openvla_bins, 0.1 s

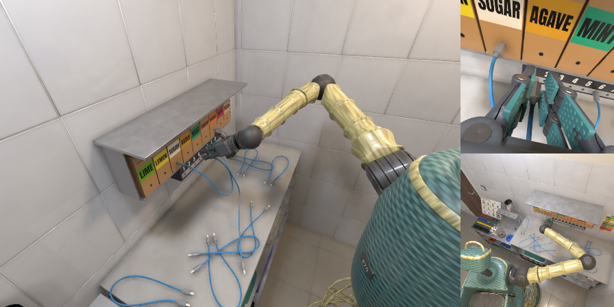R -101 -3 934, -76 24 61, 46 -46 76, 16. Base. Camera 919, -2 -82 -57

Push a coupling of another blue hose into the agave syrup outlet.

120 128 132 134 123 133 1 128 128 128
